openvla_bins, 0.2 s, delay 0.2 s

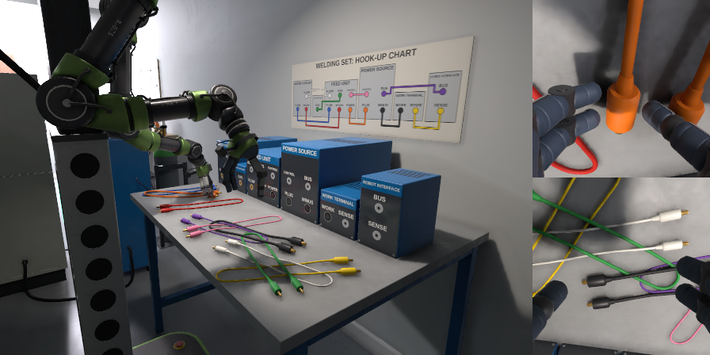R -56 30 851, 4 96 27, -79 -14 60, 84, tips 0 -51 146, 12 50 147, -12 50 147. L -262 73 1490, 28 94 16, 5 -19 98, 31, tips 0 25 145, 12 -23 146, -12 -23 146. Base. Camera 1230, 0 -97 -22

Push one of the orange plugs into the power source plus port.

128 128 128 128 128 128 171 128 128 128 128 128 128 128 128 128 128 128 128 128 128 128 66 128 128 128 128 128 128 128 128 128 128 128 128
